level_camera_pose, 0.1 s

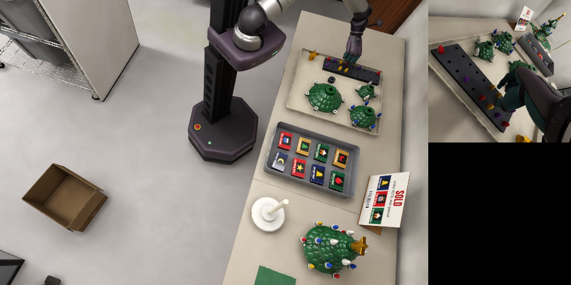R 759 1035 954, 0 100 0, 0 0 -100, 12, tips 15 28 124, 15 66 126, 6 44 74, -10 40 66, -21 39 59. Base. Camera 1953, 4 91 41, 100 -5 0
R690759488500600500500500400012t500500500i500500500m500500500r500500500l500500500 B500500500

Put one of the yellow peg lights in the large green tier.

R687766496500600500498500400012i499500499
